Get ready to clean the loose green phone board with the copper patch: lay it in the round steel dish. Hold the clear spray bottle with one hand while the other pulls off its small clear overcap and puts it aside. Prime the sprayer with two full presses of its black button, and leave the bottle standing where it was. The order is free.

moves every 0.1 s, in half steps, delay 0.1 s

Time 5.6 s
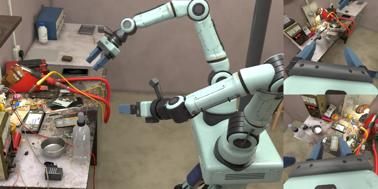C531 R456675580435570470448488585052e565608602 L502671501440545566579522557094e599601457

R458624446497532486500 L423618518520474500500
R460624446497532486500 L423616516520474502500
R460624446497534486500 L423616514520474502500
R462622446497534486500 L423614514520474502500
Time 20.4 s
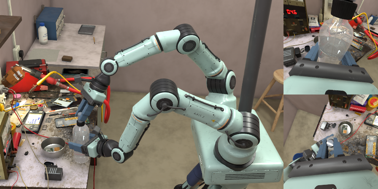C531 R456694518456585471446500584021e551618549 L451725523418524552554500584066e530643485

R500480498
R500480500
hold
R500480502 L504524500
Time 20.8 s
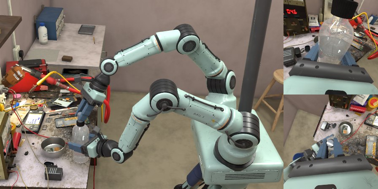C531 R456694517456585471446500584021e551618549 L450725522418524552554500584066e530643485

hold
R500480502
hold
R502480500
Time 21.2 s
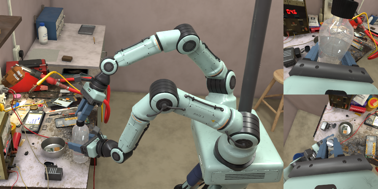C531 R456694517456585471446500584021e551618549 L450725523418524552554500584066e530643485

R502480500
hold
L506526497
R500480500
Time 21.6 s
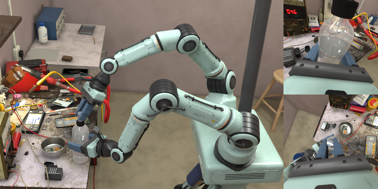C531 R456693517456585471446500584021e551618549 L450725523418524552554500584066e530643485

hold
hold
R500480502
L506526499
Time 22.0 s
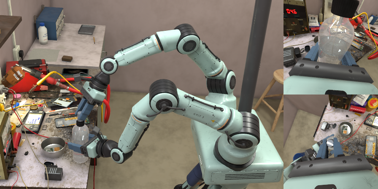C531 R456693517456585471446500584021e551618549 L450726522418525552554500584066e530643485

L506524499
hold
hold
R504486502
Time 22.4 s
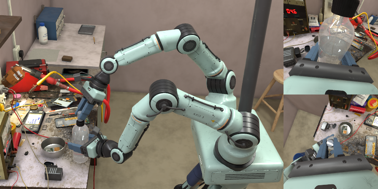C531 R455690517454584471446500584021e552617549 L450726522418525552554500584066e529644486

hold
L506524497
hold
hold
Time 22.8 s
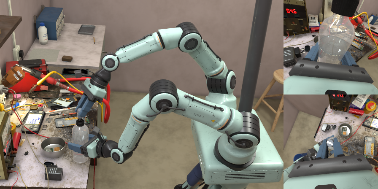C531 R456690517455584471446500584021e552617549 L450726523418524552554500584066e529644486

hold
hold
R498482500 L506520497
R496462504 L506516497
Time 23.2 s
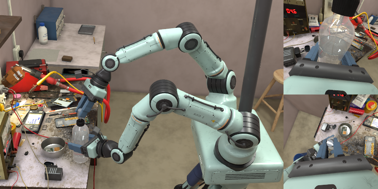C531 R456690517455584471446500584021e552617549 L450726523418524552554500584066e529644486

R486450524 L506512497
R475456547 L506508497
R462486576500502500500 L504504498
R452518596500506500500 L504502500
